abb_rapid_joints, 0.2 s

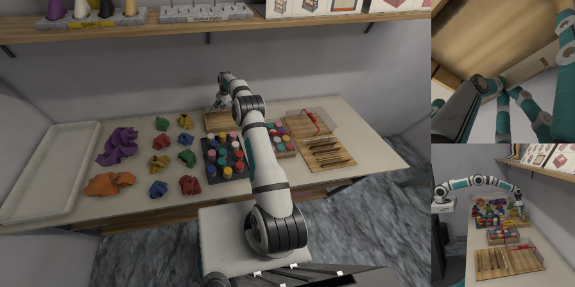R joints 0 68 44 -1 57 1, 842 -10 115, 19 -2 -98, 98 0 19, 4, tips 0 -7 146, 93 -30 144, 7 9 147, -6 9 148, -93 -30 143. Torso joints 737. Base. Camera 16 175 854, 58 -9 -81, -16 -99 0
MoveAbsJ [0.4,68.0,44.2,-1.4,56.5,0.6], vmax, fine, tool0;
g_MoveTo 3.5;
Set_thumb [0.0,-6.8,146.3];
Set_index [93.1,-30.0,143.5];
Set_middle [6.6,9.3,147.5];
Set_ring [-6.4,9.1,147.8];
Set_little [-93.2,-30.0,143.5];
Set_torso [736.7];
Set_base [0.0,0.0,0.0];

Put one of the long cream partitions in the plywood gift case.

MoveAbsJ [0.3,69.7,43.9,-1.4,55.1,0.8], vmax, fine, tool0;
g_MoveTo 0.0;
Set_thumb [0.0,-1.3,142.7];
Set_index [92.2,-29.9,143.5];
Set_middle [2.6,4.4,144.2];
Set_ring [-2.5,4.4,144.4];
Set_little [-92.3,-29.9,143.5];
Set_base [-0.1,-0.1,0.0];
